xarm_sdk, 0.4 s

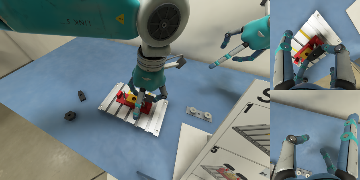R 433 -376 164, 49 -11 -86, -77 -52 -37, 43, tips 0 -28 123, 93 0 112, 0 28 123, -96 0 109. L 324 -59 93, 1 0 -100, -51 -86 -1, 48, tips 0 31 123, 75 0 122, 0 -31 123, -76 0 122. Base. Head -6 52. Camera 151 -8 353, 61 -6 -79, -10 -99 0
right.set_servo_cartesian([433.3, -376.1, 163.7, -156.6, -19.7, -64.6])
right.set_gripper_position(289)
right.move_thumb(0.0, -28.2, 123.0)
right.move_index(92.8, 0.0, 111.6)
right.move_middle(0.0, 28.1, 123.4)
right.move_ring(-95.9, 0.0, 108.6)
left.set_servo_cartesian([324.4, -59.3, 93.5, -179.6, -0.1, -30.6])
left.set_gripper_position(325)
left.move_thumb(0.0, 30.9, 122.6)
left.move_index(75.5, 0.0, 122.2)
left.move_middle(0.0, -30.7, 122.9)
left.move_ring(-75.8, 0.0, 121.9)
base.move(0.0, 0.0, 0.0)
head.move(-5.9, 52.0)

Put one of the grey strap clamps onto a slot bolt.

right.set_servo_cartesian([433.3, -376.0, 163.7, -156.6, -19.7, -64.6])
right.move_thumb(0.0, -27.6, 123.0)
right.move_index(96.1, 0.0, 108.3)
right.move_middle(0.0, 28.4, 123.2)
right.move_ring(-95.3, 0.0, 109.3)
left.set_servo_cartesian([324.4, -58.6, 83.5, -179.6, -0.2, -30.6])
left.set_gripper_position(226)
left.move_thumb(0.0, 14.3, 116.9)
left.move_index(75.4, 0.0, 122.3)
left.move_middle(0.0, -6.6, 113.8)
left.move_ring(-75.4, 0.0, 122.1)
